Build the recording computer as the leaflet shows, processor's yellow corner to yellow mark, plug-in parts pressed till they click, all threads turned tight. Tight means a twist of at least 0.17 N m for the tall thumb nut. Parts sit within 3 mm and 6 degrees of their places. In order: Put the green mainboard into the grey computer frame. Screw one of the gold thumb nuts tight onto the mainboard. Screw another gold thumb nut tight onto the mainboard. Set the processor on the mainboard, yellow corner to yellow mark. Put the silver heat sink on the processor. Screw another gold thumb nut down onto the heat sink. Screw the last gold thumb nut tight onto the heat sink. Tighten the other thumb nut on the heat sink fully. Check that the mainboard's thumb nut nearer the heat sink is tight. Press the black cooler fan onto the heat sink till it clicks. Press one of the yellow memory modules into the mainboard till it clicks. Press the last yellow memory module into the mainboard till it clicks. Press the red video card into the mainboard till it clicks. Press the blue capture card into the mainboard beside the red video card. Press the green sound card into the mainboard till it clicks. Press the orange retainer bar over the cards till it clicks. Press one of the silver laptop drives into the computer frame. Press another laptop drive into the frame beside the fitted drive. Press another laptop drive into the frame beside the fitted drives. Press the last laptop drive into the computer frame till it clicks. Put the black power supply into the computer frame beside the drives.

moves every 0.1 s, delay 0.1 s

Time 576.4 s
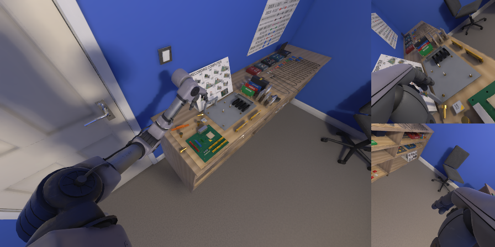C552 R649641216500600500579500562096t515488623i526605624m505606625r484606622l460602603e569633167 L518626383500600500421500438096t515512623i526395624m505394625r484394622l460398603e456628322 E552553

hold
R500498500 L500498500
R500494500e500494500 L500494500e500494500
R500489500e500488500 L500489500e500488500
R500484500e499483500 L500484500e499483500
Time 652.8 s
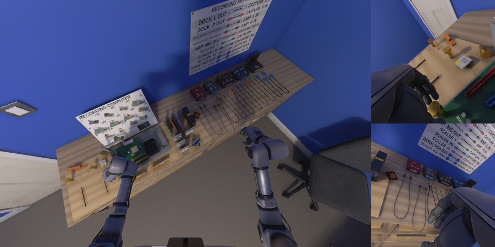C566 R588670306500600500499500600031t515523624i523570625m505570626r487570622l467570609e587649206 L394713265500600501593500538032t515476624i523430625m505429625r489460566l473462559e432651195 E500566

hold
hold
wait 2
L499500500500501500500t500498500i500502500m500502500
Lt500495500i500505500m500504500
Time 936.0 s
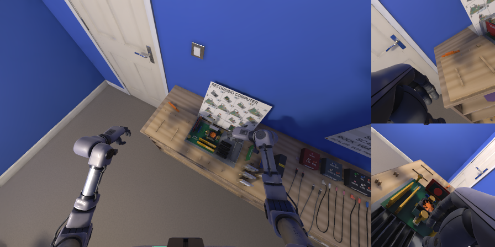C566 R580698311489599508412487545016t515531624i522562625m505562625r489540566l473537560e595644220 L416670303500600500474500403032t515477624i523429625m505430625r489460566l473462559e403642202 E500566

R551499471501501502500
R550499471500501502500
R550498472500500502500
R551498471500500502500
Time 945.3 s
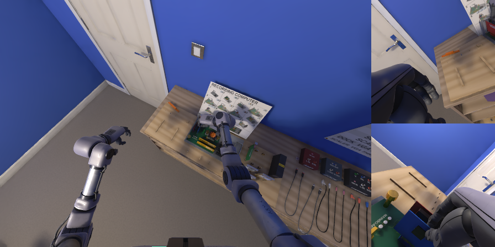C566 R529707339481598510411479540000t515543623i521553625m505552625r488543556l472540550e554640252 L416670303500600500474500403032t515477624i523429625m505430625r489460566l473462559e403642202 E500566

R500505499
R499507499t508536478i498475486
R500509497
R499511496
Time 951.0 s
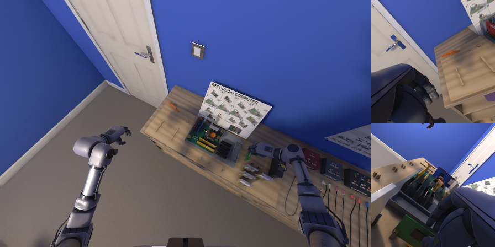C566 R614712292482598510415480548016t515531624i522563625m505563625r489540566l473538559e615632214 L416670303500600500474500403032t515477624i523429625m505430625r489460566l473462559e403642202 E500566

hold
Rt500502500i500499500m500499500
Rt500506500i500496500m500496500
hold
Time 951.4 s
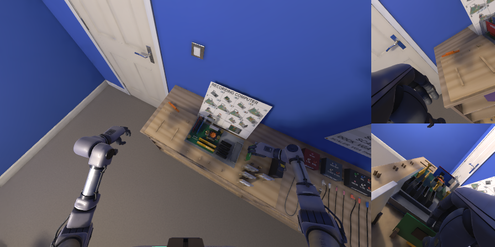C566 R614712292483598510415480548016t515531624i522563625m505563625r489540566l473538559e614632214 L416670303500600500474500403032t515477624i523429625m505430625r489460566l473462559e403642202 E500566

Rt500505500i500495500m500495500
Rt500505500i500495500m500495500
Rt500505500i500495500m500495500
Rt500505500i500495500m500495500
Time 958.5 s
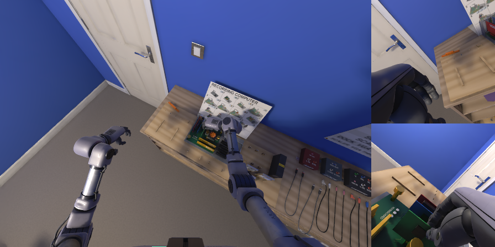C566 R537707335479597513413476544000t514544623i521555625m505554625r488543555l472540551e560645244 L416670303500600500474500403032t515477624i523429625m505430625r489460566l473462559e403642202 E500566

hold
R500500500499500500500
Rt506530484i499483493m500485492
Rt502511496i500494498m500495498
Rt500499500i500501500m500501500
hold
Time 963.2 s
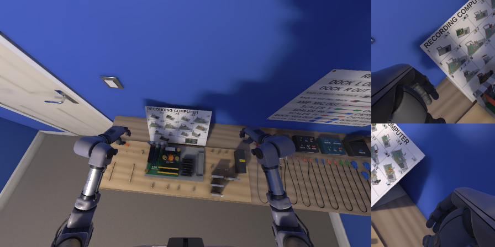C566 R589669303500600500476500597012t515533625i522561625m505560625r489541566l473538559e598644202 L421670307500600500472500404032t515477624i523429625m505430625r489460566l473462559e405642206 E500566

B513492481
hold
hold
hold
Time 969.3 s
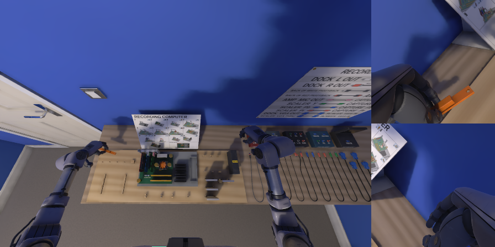C566 R584673304500600500473500596012t515533625i522561625m505560625r489541566l473538559e597647204 L366711294499600501473501404006t514464624i521443626m505442625r488458556l472460551e385630202 E500566

L539475499500496499500
L547482499500496499500
L552486499501496499500
L554488499501495500500
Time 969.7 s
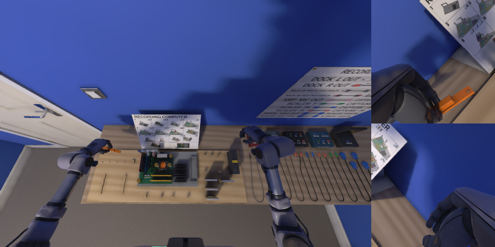C566 R584673304500600500473500596012t515533625i522561625m505560625r489541566l473538559e596648204 L379700294500600501476501403006t515464624i521443626m505442625r488457555l472460550e384628193 E500566

L554489499501495500500
L553488499500495500500
L554488499500495499500
L554488499500495499500
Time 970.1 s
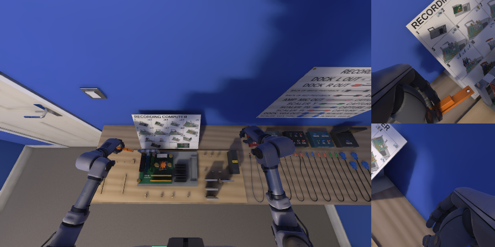C566 R584673304500600500473500596012t515533625i522561625m505560625r489541566l473538559e596648204 L402695294500600503483503401006t515464624i521443626m505442625r488457555l472460550e400641188 E500566

L553489499500495500500
L552491500501495500500
L548497499500496500500
L536508499500497500500
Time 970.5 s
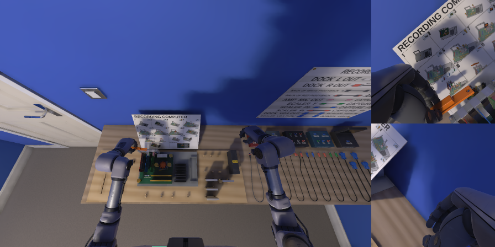C566 R584673304500600500473500596012t515533625i522561625m505560625r489541566l473538559e596648204 L427690294500600504492504400006t515464624i521443626m505442625r488457555l472460550e431653188 E500566

L523518500500498500500
L510522499
L504519500
L500511500
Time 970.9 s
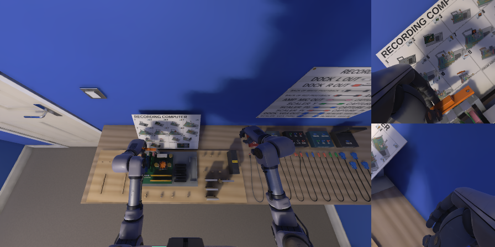C566 R584673304500600500473500596012t515533625i522561625m505560625r489541566l473538559e596648204 L438696294500600503495503400006t515464624i521443626m505442625r488457555l472460550e450655189 E500566

hold
hold
hold
hold
L500501500500498499500
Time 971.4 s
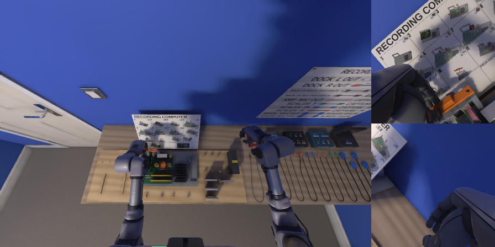C566 R584673304500600500473500596012t515533625i522561625m505560625r489541566l473538559e596648204 L438698294500600503495503400006t515464624i521443626m505442625r488457555l472460550e450655189 E500566

L500502500501496499500
L501502499501495499500
L501502499501496499500
L500502500500498499500
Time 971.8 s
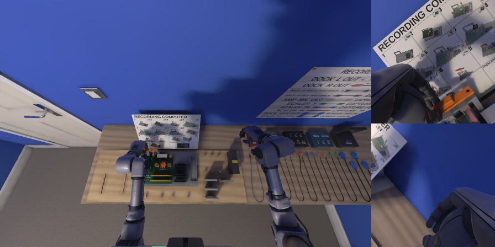C566 R584673304500600500473500596012t515533625i522561625m505560625r489541566l473538559e596648204 L438699293501600505501504400006t515464624i521443626m505442625r488457555l472460550e451655188 E500566

hold
L500503500
L500505500
L500506500i498520491
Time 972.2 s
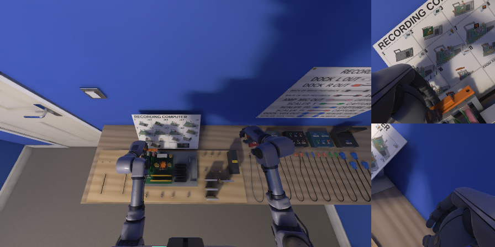C566 R584673304500600500473500596012t515533625i522561625m505560625r489541566l473538559e596648204 L438700293502600504502504400006t515464624i521443626m505442625r488457555l472460550e451655188 E500566

L500505500
L500505500
hold
L500504499
hold
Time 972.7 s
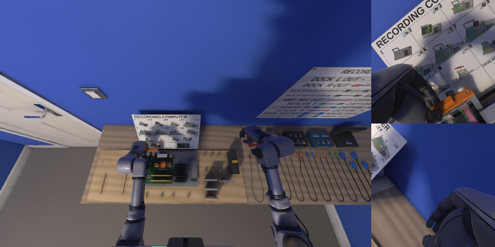C566 R584673304500600500473500596012t515533625i522561625m505560625r489541566l473538559e596648204 L438702294502600505502505400006t515464624i521443626m505443624r488457555l472460550e451655188 E500566

hold
L500500500
L500496500
L500493500
L500492501
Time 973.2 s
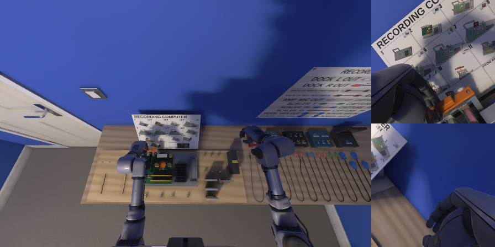C566 R584673304500600500473500596012t515533625i522561625m505560625r489541566l473538559e596648204 L438700293502600504502504400006t515464624i521443626m505443625r488457555l472460550e451655188 E500566

L500495501
hold
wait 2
L500501499
L500502499
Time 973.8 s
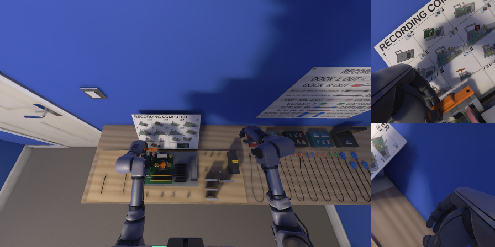C566 R584673304500600500473500596012t515533625i522561625m505560625r489541566l473538559e596648204 L438699294502600504502504400006t515464624i521443626m505443625r488457555l472460550e451655188 E500566

L500504499
L500505500
L500506500
L500506500
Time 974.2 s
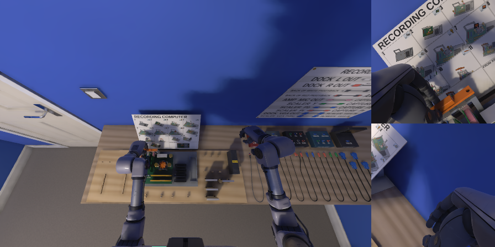C566 R584673304500600500473500596012t515533625i522561625m505560625r489541566l473538559e596648204 L438700293502600504502504400006t515464624i521443626m505443625r488457555l472460550e451655188 E500566

L500506500
hold
L500504499
Lt504470486m500512494
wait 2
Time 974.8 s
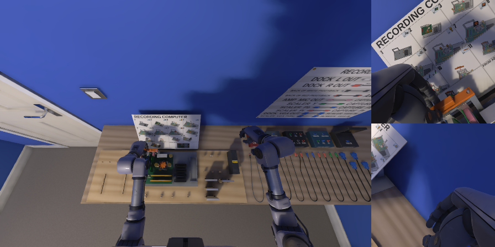C566 R584673304500600500473500596012t515533625i522561625m505560625r489541566l473538559e596648204 L438702294502600505502505400006t515464624i521443626m505443624r488457555l472460550e451655188 E500566

L500500499
L500496500
L500493500
L500492501
L500494500
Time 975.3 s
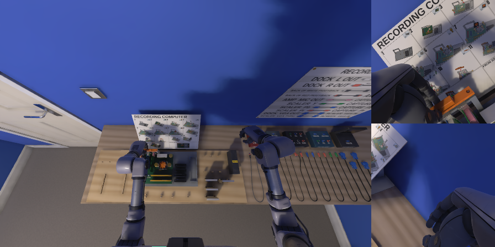C566 R584673304500600500473500596012t515533625i522561625m505560625r489541566l473538559e596648204 L438700293502600504502504400006t514464624i521443626m505443625r488457555l472460550e451655188 E500566

hold
hold
hold
hold
L501502500501499500500
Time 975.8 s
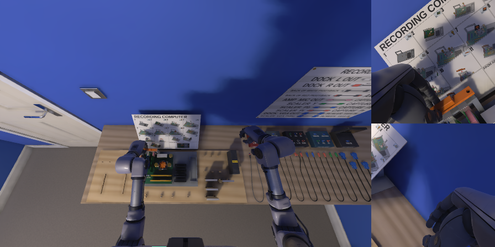C566 R584673304500600500473500596012t515533625i522561625m505560625r489541566l473538559e596648204 L438699293502600504502504400006t514464624i521443626m505443625r488457555l472460550e451655188 E500566

L501503500
L501505500500499500500
L500505500
L500506500
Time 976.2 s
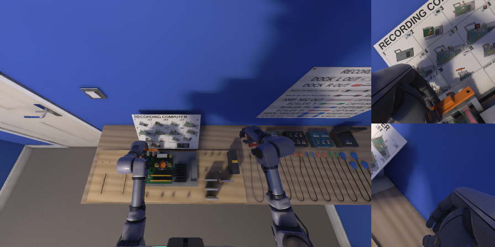C566 R584673304500600500473500596012t515533625i522561625m505560625r489541566l473538559e596648204 L438700293502600505503505400006t514464624i521443626m505443625r488457555l472460550e452654188 E500566

L500506500
L500507500
L500504500
hold
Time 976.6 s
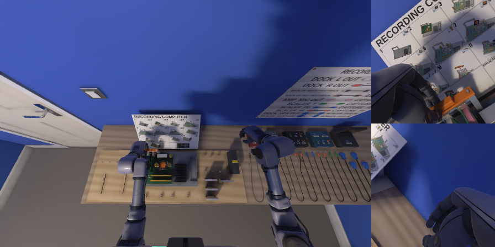C566 R584673304500600500473500596012t515533625i522561625m505560625r489541566l473538559e596648204 L438702294502600505503505400006t514464624i521443626m505443625r488457555l472460550e452654188 E500566

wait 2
L501503499t506470487i498520491
L501505499500499501500
L501507498
L502509497499500500500
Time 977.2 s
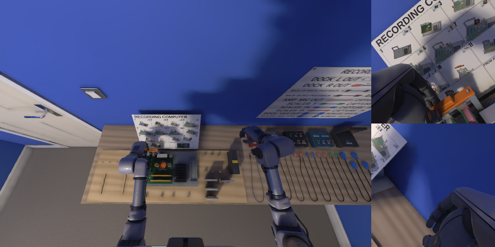C566 R584673304500600500473500596012t515533625i522561625m505560625r489541566l473538559e596648204 L438703294501600506504506400006t514464624i521444626m505443625r488457555l472460550e453654188 E500566

L502510497
L503513496
L503515495t505468486i499518493
L501500499499500500500
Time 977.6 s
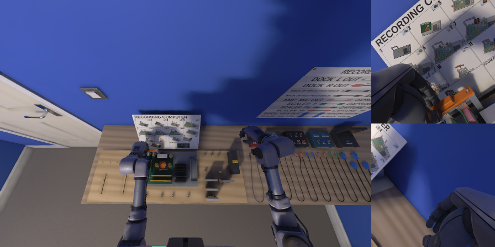C566 R585669304500600500474500596012t515533625i522561625m505560625r489541566l473538559e597643203 L439699293500600506503506400006t514464624i521444626m505443624r488457555l472460550e453650187 E500566

hold
hold
hold
hold
hold
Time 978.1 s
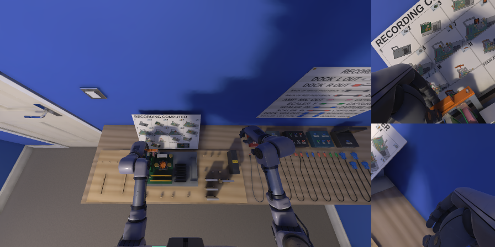C566 R584673304500600500473500596012t515533625i522561625m505560625r489541566l473538559e596648204 L438703293500600505504505400006t514464624i521443626m505442625r488457555l472460550e453654188 E500566

L500501499
L500501500499500499500t504476490i499514494m500511495
Lt501492497i500505498m500504498
L500501500500500500500t500501500i500499500m500499500
hold
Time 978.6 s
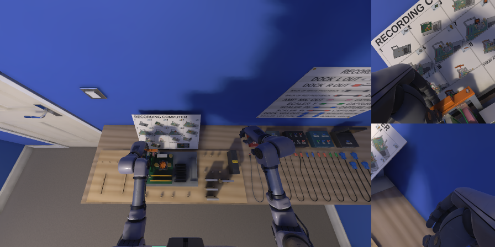C566 R584673304500600500473500596012t515533625i522561625m505560625r489541566l473538559e596648204 L438703293501600504504504400007t514464624i521443626m505442625r488457555l472460550e452655188 E500566

Lt500501500i500499500m500499500
Lm500499500
Lt500502500i500497500m500497500
Lt501506500i501492499m500493500r500501503l500501502
Lt501505500m500494500r500501505l501502505
